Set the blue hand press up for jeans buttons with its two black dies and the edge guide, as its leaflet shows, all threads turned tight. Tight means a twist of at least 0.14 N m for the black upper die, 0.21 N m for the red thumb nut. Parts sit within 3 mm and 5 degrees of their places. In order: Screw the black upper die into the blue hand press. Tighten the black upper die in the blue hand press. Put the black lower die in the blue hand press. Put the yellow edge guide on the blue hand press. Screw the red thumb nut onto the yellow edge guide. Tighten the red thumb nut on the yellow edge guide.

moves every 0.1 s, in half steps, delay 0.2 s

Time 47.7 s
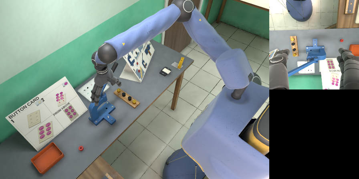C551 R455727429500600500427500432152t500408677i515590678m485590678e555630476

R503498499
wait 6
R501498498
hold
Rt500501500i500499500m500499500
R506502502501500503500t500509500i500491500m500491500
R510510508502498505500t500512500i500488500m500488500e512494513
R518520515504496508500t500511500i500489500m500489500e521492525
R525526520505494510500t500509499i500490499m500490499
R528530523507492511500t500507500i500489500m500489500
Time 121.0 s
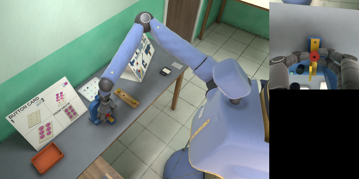C551 R446801434495600501433497425018t500477658i515518660m485517660e512666509

R500496494515484516500t500498500i500502500m500502500
R497494486517482517500t500497500i500503500m500504500
R492494476517484517500t500496500i500504500m500505500
R503496469511490510500t500497500i500506500m500507500
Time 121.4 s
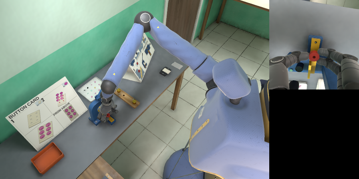C551 R445801434486599508440498420023t500474658i515519660m485519660e511662504

R519496466i500505500e490492475
R537498492i500504500e507492505
R540498523t500506498
R513498539t500504499
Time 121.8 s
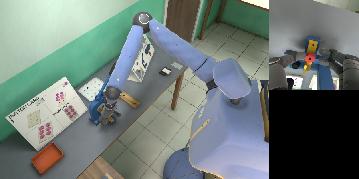C551 R447800429479597513446500416036t500467660i515525660m485525660e510659499

R473498537
R453500536
R452500527m500494498e498510506
R460498494e485506482
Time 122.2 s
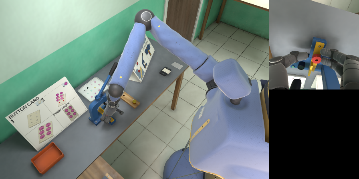C551 R447800436480597513446500416034t500472658i515527660m485530661e512660504

R477498459i500495499m500499499e473508462
R503498456e483502472
R528496472i500499500m500501500
R539496470
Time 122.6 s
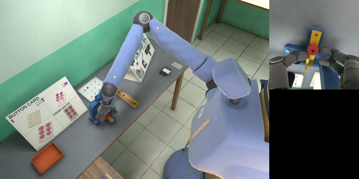C551 R440801434480597513445500416034t500470659i515527660m485526660e509660499

R537498465t500506498
R538500489t500508498
R539500521t500509498
R511498538t500504499e520500533
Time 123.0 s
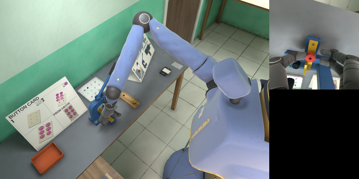C551 R447800429479597513446500416035t500469660i515526660m485526660e510660499

R475496538t500499500e509504521
R454498536e501512513
R451500529m500494499e497514509
R460498494m500497500e484512486
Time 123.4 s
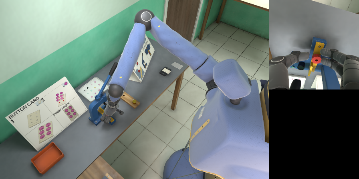C551 R447800436479597513446500416032t500474658i515527660m485530660e512660504

R477500459i500495499m500499500e473510464
R504498455e481504470
R528496470i500499500e495498490
R539496470
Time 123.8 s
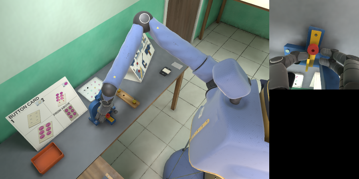C551 R440801434480597513445500416033t500471659i515527660m485526660e509661499

R537498465t500506498
R538498489t500508498
R539498521t500508497
R513498539t500504499
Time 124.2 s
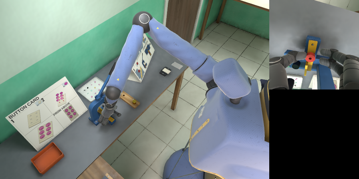C551 R448801429479597513446500416035t500469660i515526660m485526660e510660499

R475498538t500499500e508506518
R454500536e501508509
R451500529m500494499e497512508
R460498494e484512486
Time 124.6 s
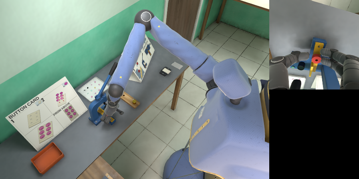C551 R447801436480597513446500416032t500474658i515527660m485530661e512660504

R477500459m500499500e473510462
R504498455
R528494470m500501500
R537496469
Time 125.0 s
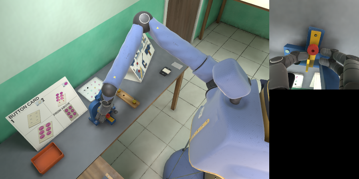C551 R440801434480597513445500416033t500471659i515527660m485526660e509661499

R535498464t500506498
R538498489t500508498
R541498522t500509497e520494531
R511498538t500504499e520498533
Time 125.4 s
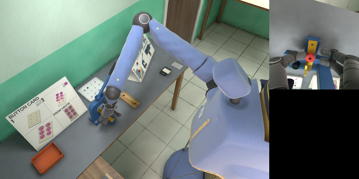C551 R447801429479597513446500416035t500468660i515526660m485527660e509660500

R473498537t500499500e508508520
R453500536
R451500529m500495499
R462498494
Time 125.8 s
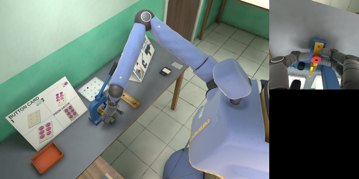C551 R447801436480597513446500416032t500474658i515527660m485530661e512660504

R477498457m500499500
R505496453e482500468
R528496470e496494488
R539496470e498496493
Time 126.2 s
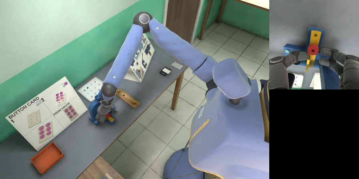C551 R440801434480597513445500416034t500470659i515527660m485526660e509661500

R537498465t500507498
R538500489t500509497
R539500521t500509497
R513496539t500504498
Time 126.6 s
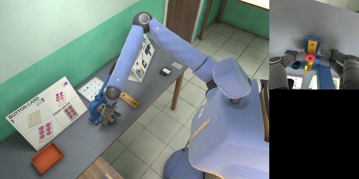C551 R448801429479597513446500416035t500469660i515526660m485526660e509660499

R478496537t500499500e509506521
R475500523
R488500508t500497501m500494498
hold
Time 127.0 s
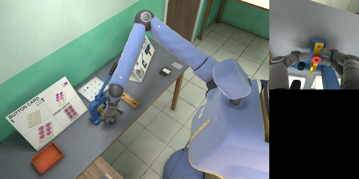C551 R448801436479597513446500416032t500474658i515526660m485530661e512660504

Rm500495499
R499498502
R480498514i500499500m500495498
R463498520m500495498
